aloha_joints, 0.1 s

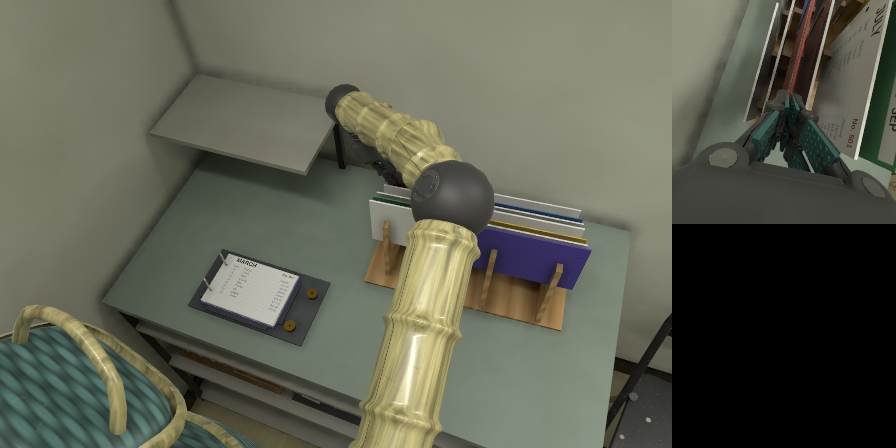R joints 111 0 49 65 -71 -87 139, 893 6 222, 3 -48 -88, -100 -6 0, 2. Torso joints 713. Base. Camera 91 -293 1213, 51 31 -80, 39 -92 -11
[1.930, 0.007, 0.850, 1.135, -1.233, -1.519, 2.430, 0.02, 0.713, 0.000, 0.000, 0.000]

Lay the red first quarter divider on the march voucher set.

[1.984, 0.079, 0.913, 1.164, -1.186, -1.516, 2.396, 0.00, 0.713, 0.000, 0.000, 0.000]
